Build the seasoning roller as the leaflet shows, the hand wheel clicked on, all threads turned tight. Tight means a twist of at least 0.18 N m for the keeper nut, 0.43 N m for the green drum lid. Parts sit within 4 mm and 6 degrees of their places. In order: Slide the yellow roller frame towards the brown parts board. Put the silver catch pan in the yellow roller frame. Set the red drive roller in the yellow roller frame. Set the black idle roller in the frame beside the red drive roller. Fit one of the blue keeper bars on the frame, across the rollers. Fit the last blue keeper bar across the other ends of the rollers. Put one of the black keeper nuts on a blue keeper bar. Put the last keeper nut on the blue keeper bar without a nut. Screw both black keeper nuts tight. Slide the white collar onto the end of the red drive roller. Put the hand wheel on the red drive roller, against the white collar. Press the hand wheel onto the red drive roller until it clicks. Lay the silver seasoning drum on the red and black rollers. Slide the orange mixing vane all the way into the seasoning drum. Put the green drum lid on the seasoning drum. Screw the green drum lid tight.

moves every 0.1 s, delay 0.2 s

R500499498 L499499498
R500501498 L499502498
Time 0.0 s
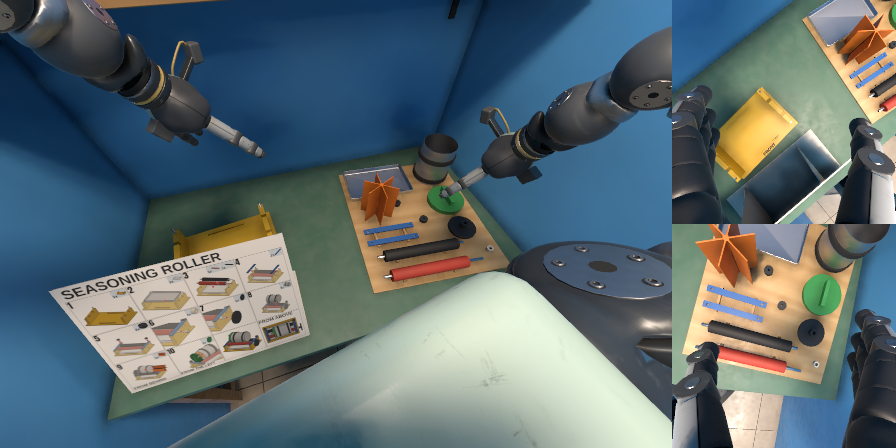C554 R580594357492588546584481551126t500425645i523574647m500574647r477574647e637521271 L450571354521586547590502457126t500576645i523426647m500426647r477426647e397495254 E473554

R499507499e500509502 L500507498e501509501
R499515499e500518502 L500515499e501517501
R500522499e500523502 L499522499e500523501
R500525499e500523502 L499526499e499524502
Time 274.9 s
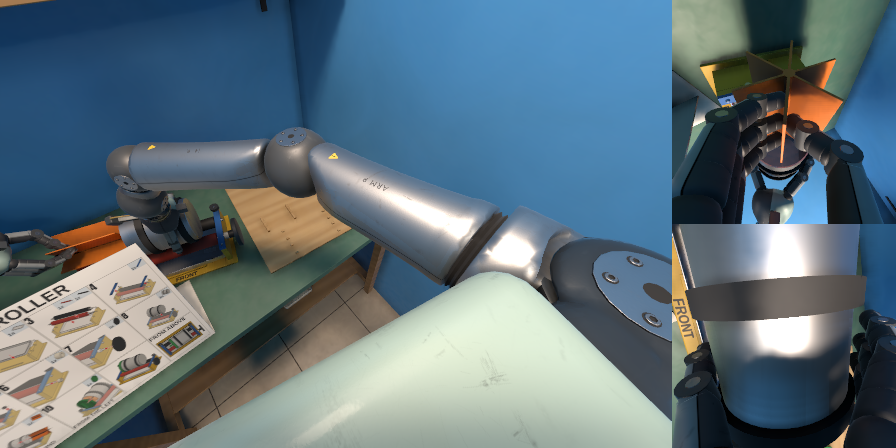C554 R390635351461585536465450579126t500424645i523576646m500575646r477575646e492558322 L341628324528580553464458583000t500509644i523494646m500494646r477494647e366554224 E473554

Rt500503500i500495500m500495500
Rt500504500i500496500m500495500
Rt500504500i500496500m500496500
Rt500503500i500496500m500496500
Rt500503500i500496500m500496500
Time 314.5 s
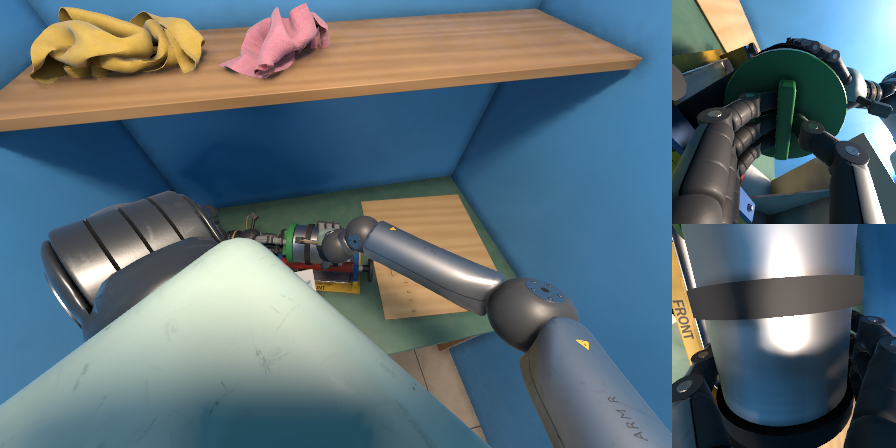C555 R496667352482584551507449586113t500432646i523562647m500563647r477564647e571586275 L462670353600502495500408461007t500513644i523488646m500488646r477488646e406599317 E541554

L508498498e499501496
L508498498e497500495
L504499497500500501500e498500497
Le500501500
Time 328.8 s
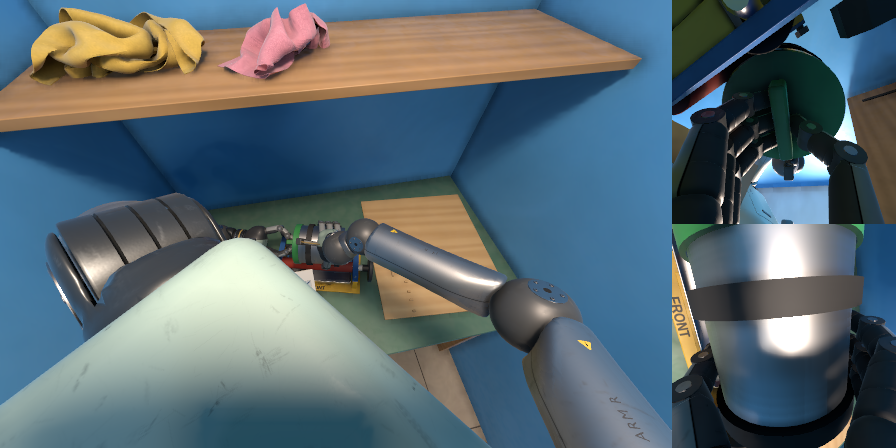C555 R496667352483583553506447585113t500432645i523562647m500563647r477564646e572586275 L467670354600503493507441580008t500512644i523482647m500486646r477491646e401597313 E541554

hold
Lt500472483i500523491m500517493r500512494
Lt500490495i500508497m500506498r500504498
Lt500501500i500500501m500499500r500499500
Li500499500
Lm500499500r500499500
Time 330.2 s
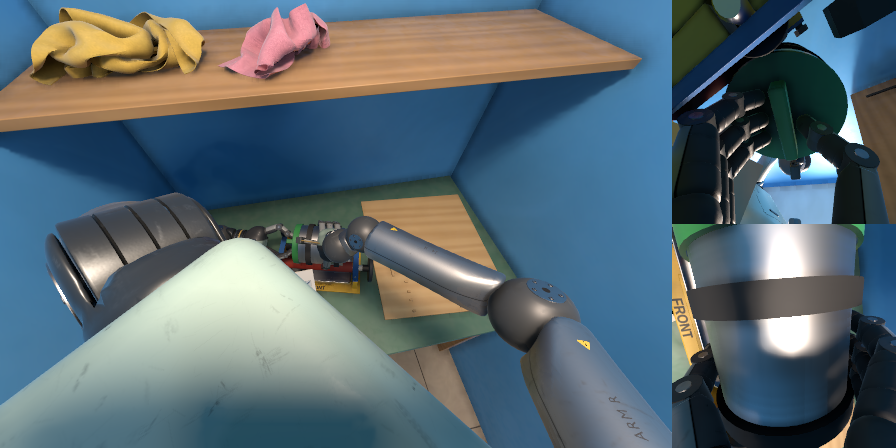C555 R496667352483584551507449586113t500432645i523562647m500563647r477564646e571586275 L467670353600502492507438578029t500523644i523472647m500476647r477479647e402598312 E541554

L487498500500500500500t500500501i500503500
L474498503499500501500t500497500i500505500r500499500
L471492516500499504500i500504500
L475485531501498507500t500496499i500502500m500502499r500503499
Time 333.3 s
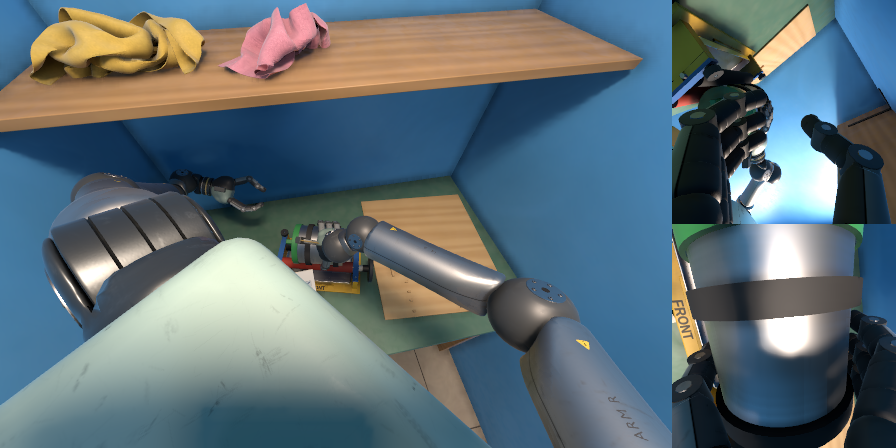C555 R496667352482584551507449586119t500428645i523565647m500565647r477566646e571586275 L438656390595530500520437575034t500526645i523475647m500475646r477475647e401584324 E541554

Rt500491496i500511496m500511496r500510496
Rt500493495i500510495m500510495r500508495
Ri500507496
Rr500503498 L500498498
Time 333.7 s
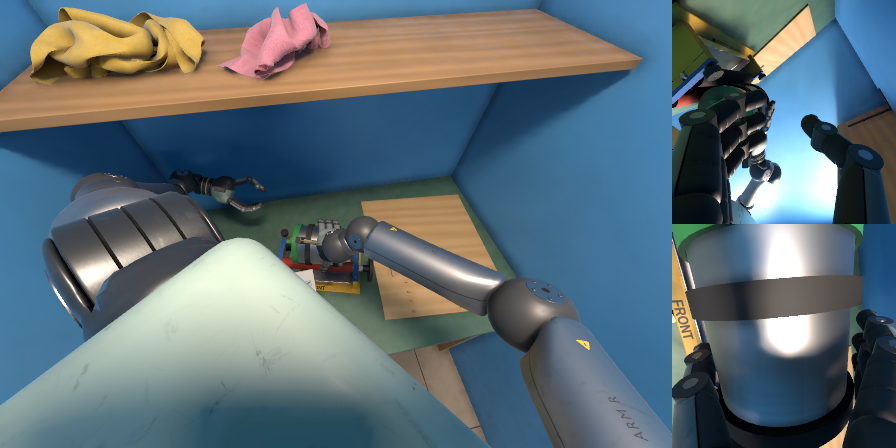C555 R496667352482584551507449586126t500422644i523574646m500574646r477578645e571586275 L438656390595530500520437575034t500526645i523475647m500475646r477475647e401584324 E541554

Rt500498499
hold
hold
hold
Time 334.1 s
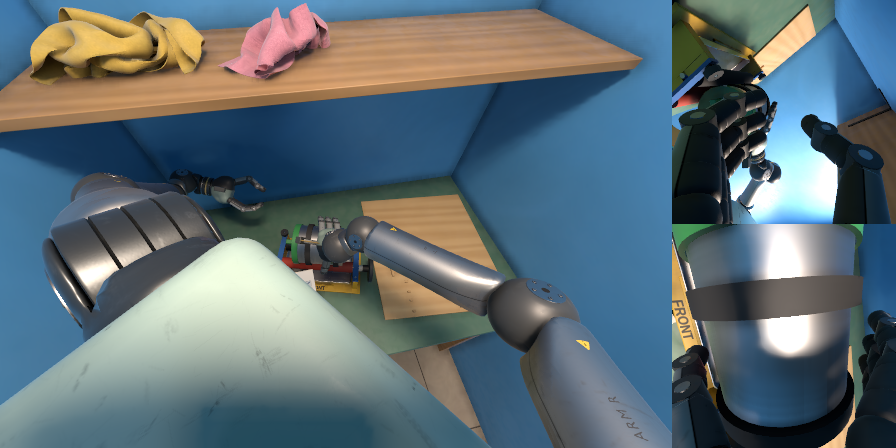C555 R496667352482584551507449586126t500415640i523583642m500583642r477583642e571586275 L438656390595530500520437575034t500526645i523475647m500475646r477475647e401584324 E541554

hold
R502493494
R504482488
R507469481
R509458473e521487499
R512453470
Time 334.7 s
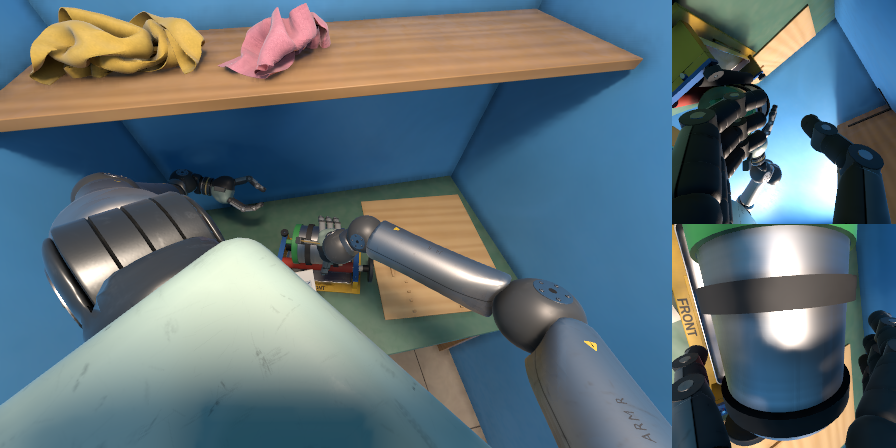C555 R497664349482584551507449586126t500415640i523583641m500583642r477583642e574585274 L438656390595530500520437575034t500526645i523475647m500475646r477475647e401584324 E541554

R516452471
R523453473
R530456477e527479495
R533463482e528471495
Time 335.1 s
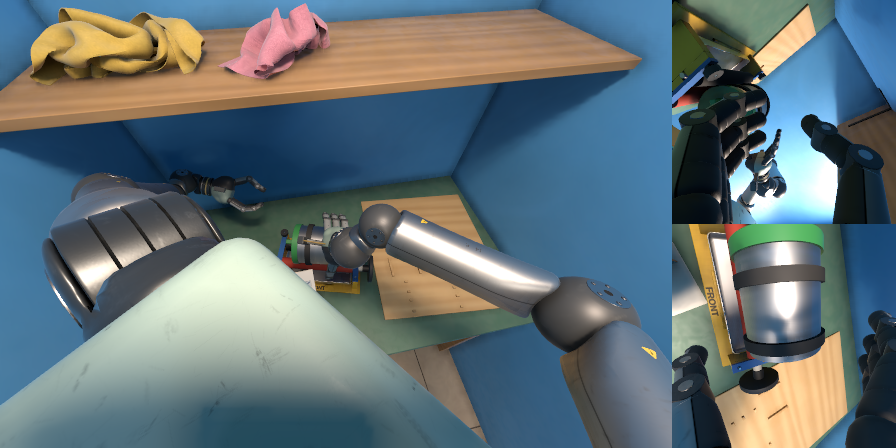C555 R502644338482584552507449586126t500415640i523583641m500583642r477583642e585580273 L438656390595530500520437575034t500526645i523475647m500475646r477475647e401584324 E541554

R528473487e524468496
R519483492e516477497
R508493496
hold
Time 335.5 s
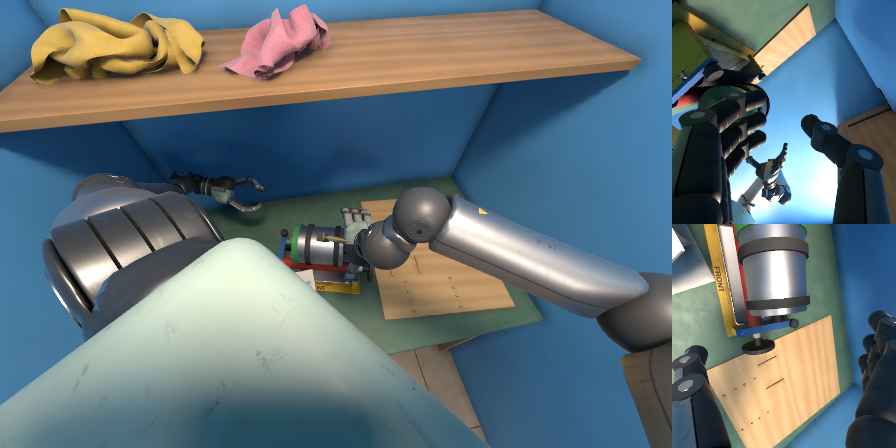C555 R514629331482584552507449586126t500415640i523583641m500583642r477583642e597569270 L438656390595530500520437575034t500526645i523475647m500475646r477475647e401584324 E541554

hold
hold
R501499498
hold
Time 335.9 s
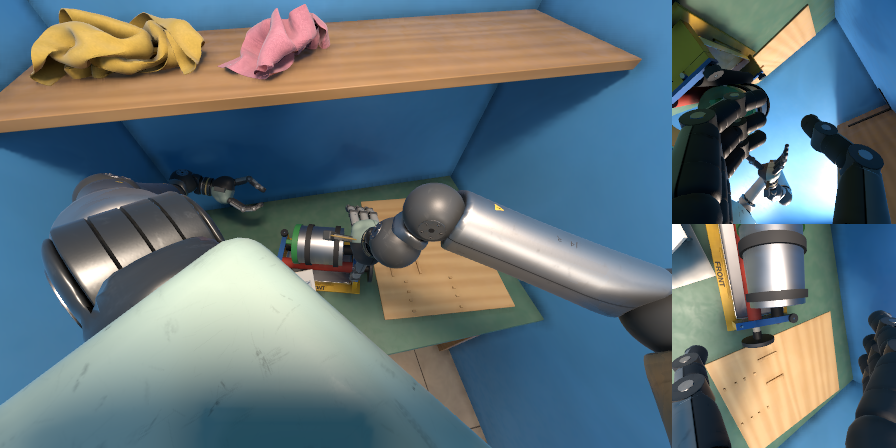C555 R516627330482584551507449586126t500415640i523583641m500583642r477583642e599567270 L438656390595530500520437575034t500526645i523475647m500475646r477475647e401584324 E541554

R501499498
hold
hold
hold
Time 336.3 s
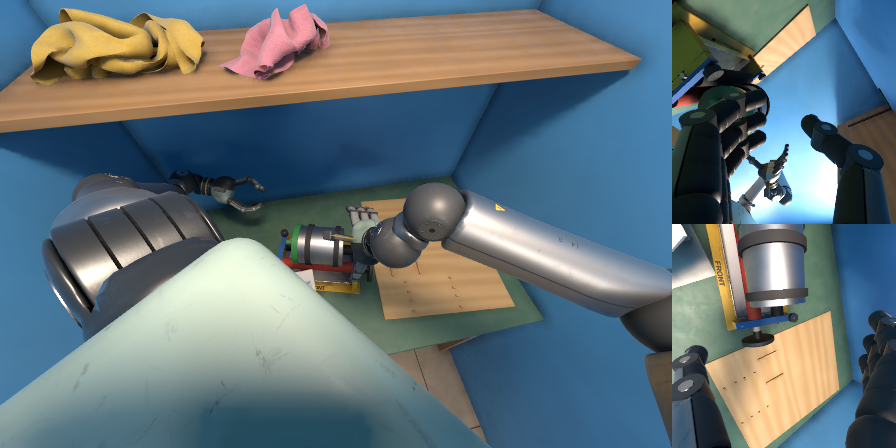C555 R516627330482584551507449586126t500415640i523583641m500583642r477583642e599567270 L438656390595530500520437575034t500526645i523475647m500475646r477475647e401584324 E541554

hold
hold
hold
hold
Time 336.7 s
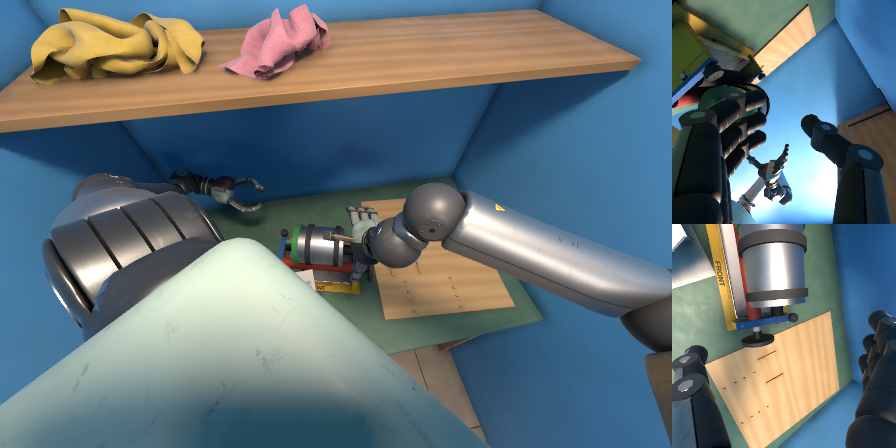C555 R516627330482584551507449586126t500415640i523583641m500583642r477583642e599567270 L438656390595530500520437575034t500526645i523475647m500475646r477475647e401584324 E541554

hold
hold
hold
hold
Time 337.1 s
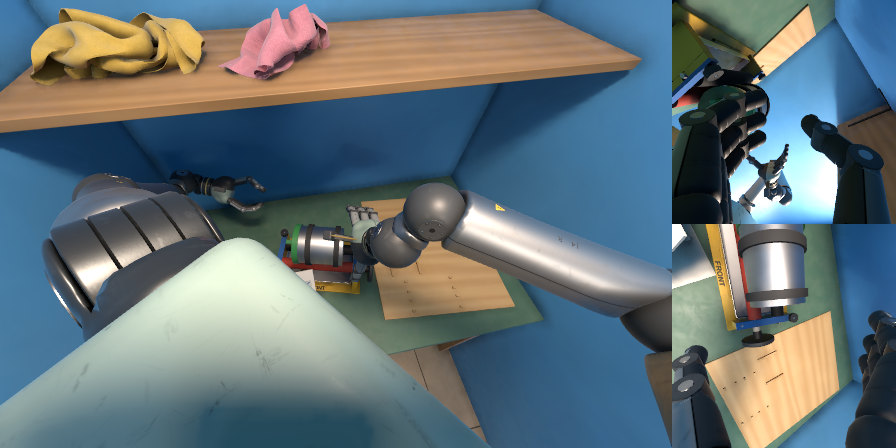C555 R516627330482584551507449586126t500415640i523583641m500583642r477583642e599567270 L438656390595530500520437575034t500526645i523475647m500475646r477475647e401584324 E541554

done
